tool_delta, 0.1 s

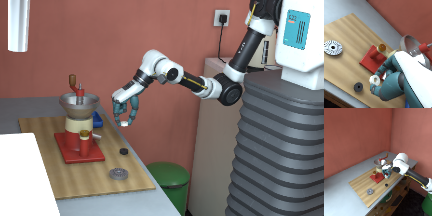R -77 590 1513, 0 100 0, -91 0 -42, 11, tips 15 28 124, 16 62 126, 7 45 63, -10 43 56, -22 41 51. Base. Camera 714, 3 33 94, 100 -8 0

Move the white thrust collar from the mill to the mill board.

R503496551500500499489t501511497i502489497m500500500r500500500l501499501 B500500500
